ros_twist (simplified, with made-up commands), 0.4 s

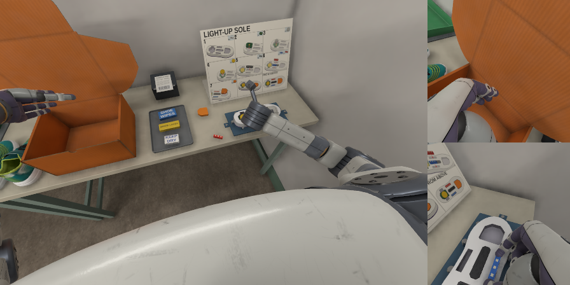R 487 -329 50, 50 -1 -87, 0 -100 1, 23, tips 15 20 124, 15 70 125, 7 45 63, -10 42 56, -22 42 51. L 559 307 260, 56 -62 -55, -59 -76 26, 96, tips 15 12 123, 21 -106 124, 4 -106 125, -13 -107 122, -28 -104 102. Base. Camera 115 -19 565, 50 -14 -86, -27 -96 0

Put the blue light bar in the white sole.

right_twist: {linear: {x: 0.000, y: 0.000, z: -0.003}, angular: {x: 0.00, y: 0.00, z: 0.00}}
right_gripper: {position: 0.028}
right_thumb: {thumb_x: -0.002, thumb_y: -0.040, thumb_z: 0.005}
right_index: {index_x: -0.004, index_y: 0.037, index_z: 0.006}
right_middle: {middle_x: 0.000, middle_y: 0.000, middle_z: 0.000}
right_ring: {ring_x: 0.000, ring_y: 0.000, ring_z: 0.000}
right_little: {little_x: 0.000, little_y: 0.000, little_z: 0.000}
left_twist: {linear: {x: 0.000, y: 0.000, z: 0.000}, angular: {x: 0.00, y: 0.00, z: 0.00}}
left_gripper: {position: 0.096}
left_thumb: {thumb_x: 0.000, thumb_y: 0.000, thumb_z: 0.000}
left_index: {index_x: 0.000, index_y: 0.000, index_z: 0.000}
left_middle: {middle_x: 0.000, middle_y: 0.000, middle_z: 0.000}
left_ring: {ring_x: 0.000, ring_y: 0.000, ring_z: 0.000}
left_little: {little_x: 0.000, little_y: 0.000, little_z: 0.000}
cmd_vel: {linear: {x: 0.000, y: 0.000}, angular: {z: 0.000}}
